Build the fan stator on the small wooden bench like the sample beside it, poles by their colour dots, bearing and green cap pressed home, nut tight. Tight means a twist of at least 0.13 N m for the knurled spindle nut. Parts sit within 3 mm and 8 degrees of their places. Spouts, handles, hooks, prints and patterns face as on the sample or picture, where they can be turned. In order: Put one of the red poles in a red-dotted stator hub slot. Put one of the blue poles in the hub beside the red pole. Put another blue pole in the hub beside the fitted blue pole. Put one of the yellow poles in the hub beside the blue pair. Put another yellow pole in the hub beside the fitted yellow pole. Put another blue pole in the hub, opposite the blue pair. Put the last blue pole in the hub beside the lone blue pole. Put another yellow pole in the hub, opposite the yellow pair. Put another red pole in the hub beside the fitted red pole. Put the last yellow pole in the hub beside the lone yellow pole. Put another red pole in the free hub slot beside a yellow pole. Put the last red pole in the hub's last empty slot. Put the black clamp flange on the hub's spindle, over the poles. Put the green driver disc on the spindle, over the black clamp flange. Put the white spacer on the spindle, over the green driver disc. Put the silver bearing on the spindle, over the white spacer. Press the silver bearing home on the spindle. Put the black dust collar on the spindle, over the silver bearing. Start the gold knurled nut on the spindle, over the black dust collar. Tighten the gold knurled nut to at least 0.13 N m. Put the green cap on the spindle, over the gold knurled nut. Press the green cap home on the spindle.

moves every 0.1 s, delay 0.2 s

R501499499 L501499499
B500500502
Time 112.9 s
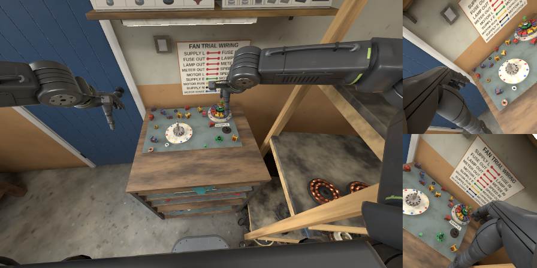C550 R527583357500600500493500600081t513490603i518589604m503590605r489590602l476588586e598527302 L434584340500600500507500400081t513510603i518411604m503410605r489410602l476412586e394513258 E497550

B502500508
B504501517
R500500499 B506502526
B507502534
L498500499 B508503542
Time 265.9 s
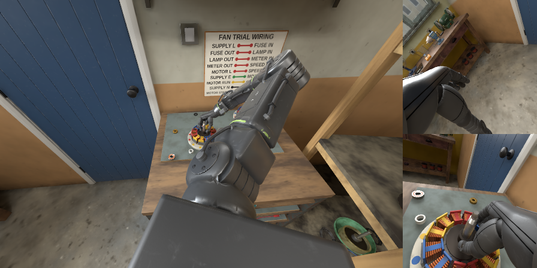C543 R509622388483591463409500542011t513523604i513556605m506538553r492535547l482535543e558536344 L382586195500600500597500476081t513510603i518411604m503410605r489410602l476412586e447515132 E425543

Rt500498500i500502500
Rt500498500
Rt500498500i500502500m500499504r500498502l500499503
Rt500498500i500502500m500499506r500499505
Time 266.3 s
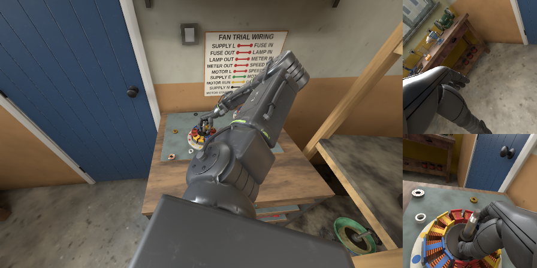C543 R509623388483591463409500542015t513520604i513558605m506538553r492535547l482535543e558536344 L382586195500600500597500476081t513510603i518411604m503410605r489410602l476412586e447515132 E425543

R501496500m500499506r500499504l501498503
R502490500i500501500m500500505l501498503
R508485500500501500500t500499500r500501503
R517483500500503500500r500501503
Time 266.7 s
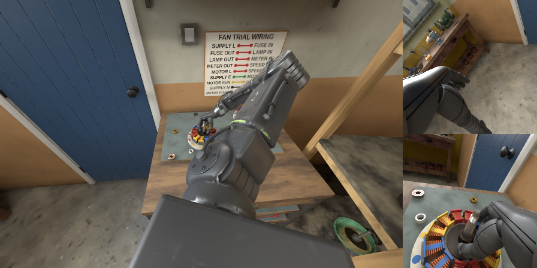C543 R509622388483591463409500542017t512519604i513560605m506536559r492534551l482533547e558536344 L382586195500600500597500476081t513510603i518411604m503410605r489410602l476412586e447515132 E425543

R531484499500506500500t500498500i500501500m499500501l500500501
R544487498501509500500r500500502
R554491495501512500500m500500501
R562495493501513499500l500501501
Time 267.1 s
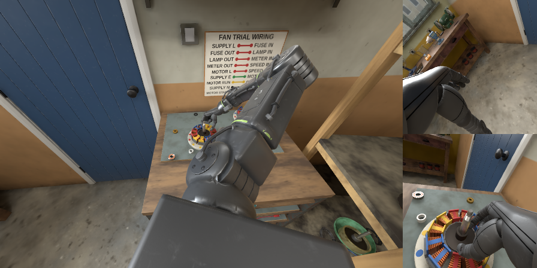C543 R515617389482591464411500545019t512517604i513562605m505536562r492535554l482532549e561533341 L382586195500600500597500476081t513510603i518411604m503410605r489410602l476412586e447515132 E425543

R565499491501514499500r500499501e526498473
R568501490501514499500
R567503489501515499500
R568504488500515499500
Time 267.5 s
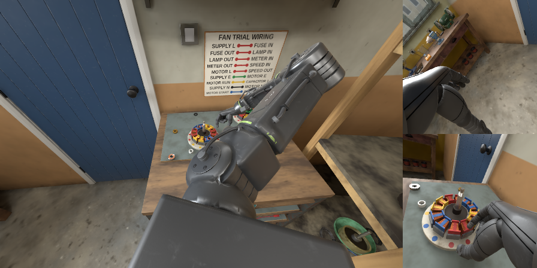C543 R534616387477592468418500558020t512517604i513562605m505536562r492534556l482533550e568531334 L382586195500600500597500476081t513510603i518411604m503410605r489410602l476412586e447515132 E425543

R567506488500514499500
R566507487500514499500
R562509488501513499500
R556510488501512499500
